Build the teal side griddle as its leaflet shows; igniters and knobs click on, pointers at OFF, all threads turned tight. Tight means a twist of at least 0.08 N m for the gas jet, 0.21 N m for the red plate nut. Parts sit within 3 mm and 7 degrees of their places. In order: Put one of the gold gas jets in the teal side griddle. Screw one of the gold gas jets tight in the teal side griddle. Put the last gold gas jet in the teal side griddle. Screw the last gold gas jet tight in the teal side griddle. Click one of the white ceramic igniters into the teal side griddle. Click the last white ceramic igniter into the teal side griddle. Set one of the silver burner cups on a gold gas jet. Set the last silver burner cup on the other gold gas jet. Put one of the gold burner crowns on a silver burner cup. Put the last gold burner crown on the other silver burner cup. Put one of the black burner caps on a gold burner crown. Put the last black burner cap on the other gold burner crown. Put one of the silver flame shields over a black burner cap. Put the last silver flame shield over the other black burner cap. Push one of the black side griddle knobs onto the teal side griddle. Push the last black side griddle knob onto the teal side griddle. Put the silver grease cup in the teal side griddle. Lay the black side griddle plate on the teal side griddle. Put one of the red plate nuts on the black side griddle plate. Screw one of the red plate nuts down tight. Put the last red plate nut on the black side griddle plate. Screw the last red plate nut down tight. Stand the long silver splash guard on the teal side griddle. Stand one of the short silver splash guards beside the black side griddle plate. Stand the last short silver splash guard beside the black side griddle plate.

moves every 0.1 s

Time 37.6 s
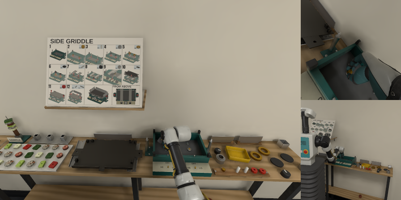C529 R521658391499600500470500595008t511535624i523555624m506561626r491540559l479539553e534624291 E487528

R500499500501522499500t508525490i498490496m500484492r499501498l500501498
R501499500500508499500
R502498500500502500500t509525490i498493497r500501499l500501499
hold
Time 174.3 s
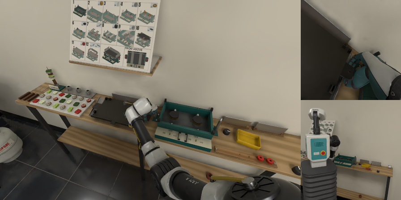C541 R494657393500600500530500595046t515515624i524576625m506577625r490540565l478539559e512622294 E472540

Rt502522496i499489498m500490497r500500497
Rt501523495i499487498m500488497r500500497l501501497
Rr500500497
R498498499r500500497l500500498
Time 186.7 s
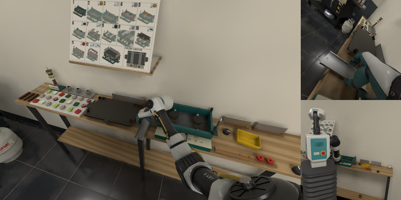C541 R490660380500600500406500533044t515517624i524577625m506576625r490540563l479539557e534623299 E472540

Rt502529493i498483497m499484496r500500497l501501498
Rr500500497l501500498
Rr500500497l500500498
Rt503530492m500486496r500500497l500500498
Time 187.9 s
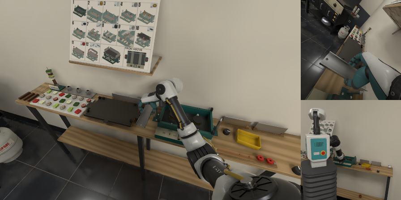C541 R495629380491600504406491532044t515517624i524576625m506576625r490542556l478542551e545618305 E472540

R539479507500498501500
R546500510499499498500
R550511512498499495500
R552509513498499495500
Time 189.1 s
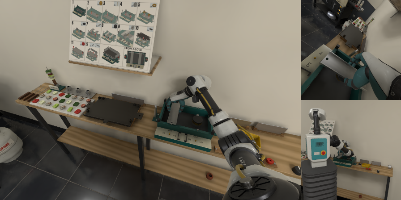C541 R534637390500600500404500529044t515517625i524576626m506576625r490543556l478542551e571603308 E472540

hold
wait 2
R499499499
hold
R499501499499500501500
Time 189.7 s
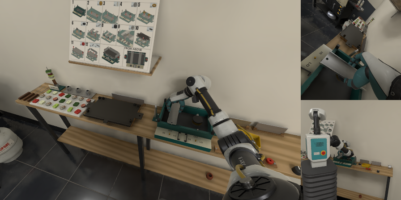C541 R534638390500600500404500529044t515517625i524576626m506576625r490543556l478542551e571603308 E472540

R499502499
R499504499
R500504499
R500504498
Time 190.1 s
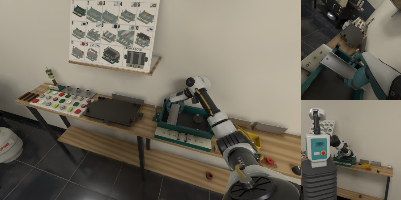C541 R534640390499600499404500529044t515517625i524576626m506576625r490543556l478542551e570604308 E472540

R500503498
R499503498
R500503499
R500498499
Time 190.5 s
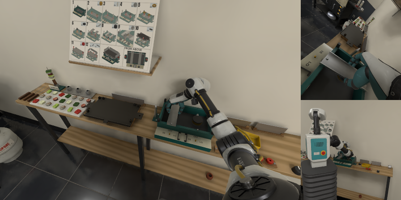C541 R534641390499600499404499529044t515517625i524576626m506576625r490543556l478542551e570604308 E472540

hold
hold
R499498499
hold
R499498498
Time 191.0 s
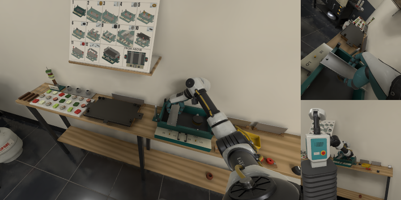C541 R534641390499600499404500529044t515517625i524576626m506576625r490543556l478542551e570604308 E472540

Rt501527493i499486497m500487496
Rt500512498i499494499m500494498
Rt500499500i500501500m500501500
Rt500498500i500503500m500503500
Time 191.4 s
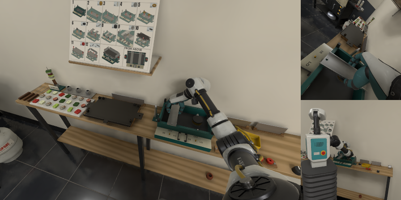C541 R534641390499600499404500529047t514514625i524577626m506577625r490543556l478542551e570604308 E472540

Rt501496500i500505500m500504500
Rt501491500i500510500m500509500r500499502l500499501
Rt501493500i500506500m500507500r500498506l500500503
Rt500497500m500504500r500499504l500499504
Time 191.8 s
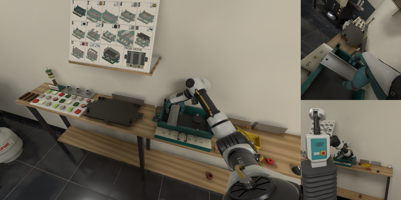C541 R534641390499600499404500529063t515507625i524585626m506585625r490542560l478541553e570604308 E472540

Rt500501500r500497504
Rr500498504l501498505
Rl501498503
Rl501499503
Rr500500502
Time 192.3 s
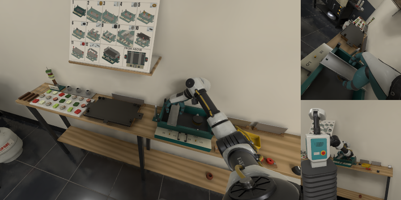C541 R534641390499600499404500529062t515508625i524585626m506585625r490539565l479539559e570604308 E472540

hold
R499496498501501500500r500501501
R496489496501504500500
R493483493500509500500
R490485490500514500500
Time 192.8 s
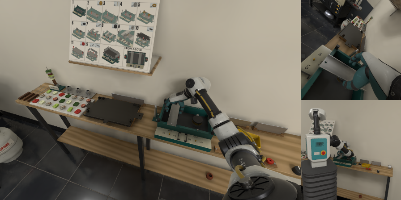C541 R533638389499600500406500534062t515508625i524585626m506585625r490540566l479539559e572604307 E472540

R488489489500518500500
R487492488500520500500
R486492488500521500500
R485493488500521500500
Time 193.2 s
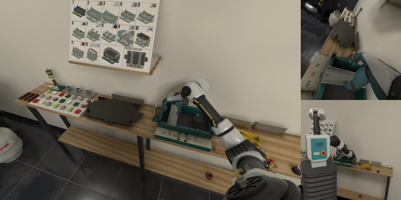C541 R528635385499600500418500558062t515508625i524585626m506585625r490540566l479539559e576607301 E472540

R485493488500521500500
R486493488500520499500
R486493488500520499500
R486492488500520500500
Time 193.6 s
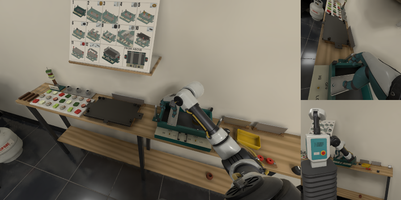C541 R522632381500600500438500578062t515508625i524585626m506585625r490540566l479539559e572613296 E472540

R485493488500521500500
R486493488500520500500
R486495489500519499500
R489501492500515499500
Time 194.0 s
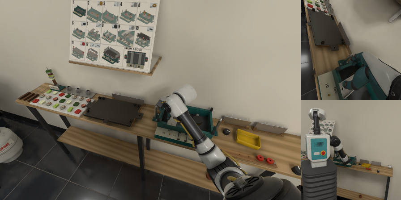C541 R517630376499600500462500593062t515508625i524585626m506585625r490540566l479539559e559622293 E472540

R492506494500510499500
hold
hold
hold
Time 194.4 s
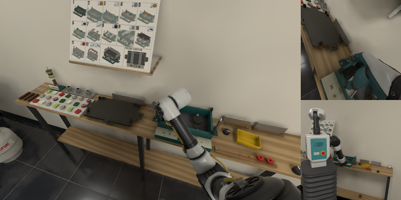C541 R516632375500600500471500596062t515508625i524585626m506585625r490540566l479539559e553626290 E472540

hold
hold
B501502500
B504506498
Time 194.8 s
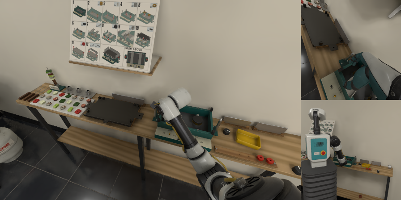C541 R515632375500600500470500596062t515508625i524585626m506585625r490540566l479539559e552626290 E472540

B509511497
R497499499500500500500 B513517495
B517522494
B521527493
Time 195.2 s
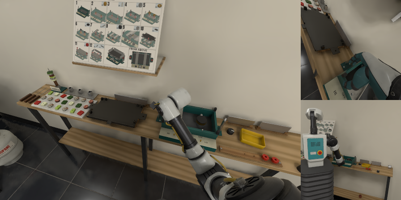C541 R515632375500600500470500596062t515508625i524585626m506585625r490540566l479539559e553626290 E472540

B525532492
R498499501 B528536490
B531540489
B533544488
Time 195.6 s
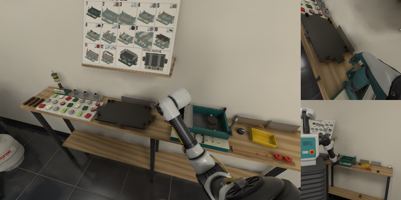C541 R515632375500600500470500596062t515508625i524585626m506585625r490540566l479539559e554626290 E472540

B536547487
B539551486
B541553486
B543555485
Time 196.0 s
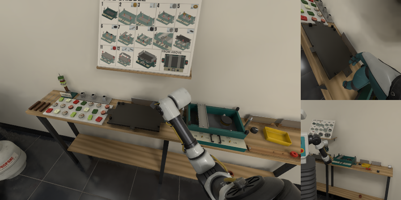C541 R515632375500600500470500596062t515508625i524585626m506585625r490540566l479539559e555626290 E472540

B544556484
B544557484
B544558484
B545558484
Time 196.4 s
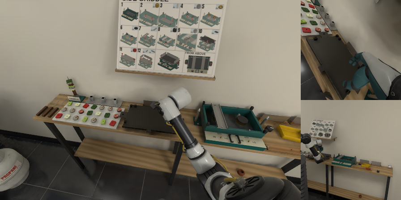C541 R516632375500600500470500596062t515508625i524585626m506585625r490540566l479539559e556626290 E472540

B545558484
B544556485
B542555485
B541553486
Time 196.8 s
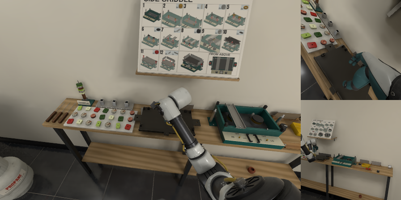C541 R516633375500600500470500596062t515508625i524585626m506585625r490540566l479539559e556626290 E472540

B539550486
B537547487
B534544488
B531541489
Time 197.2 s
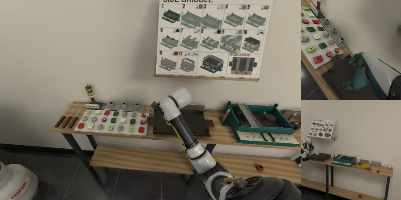C541 R516633375500600500470500596062t515508625i524585626m506585625r490540566l479539559e556625290 E472540

B527536490
B524532491
B521527493
B517522494
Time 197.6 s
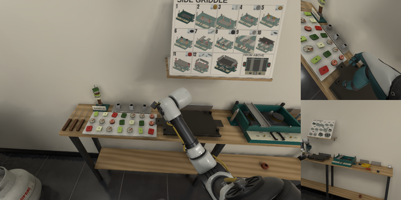C541 R516632375500600500470500596062t515508625i524585626m506585625r490540566l479539559e556625290 E472540

B514517495
B509512497
B505507499
hold
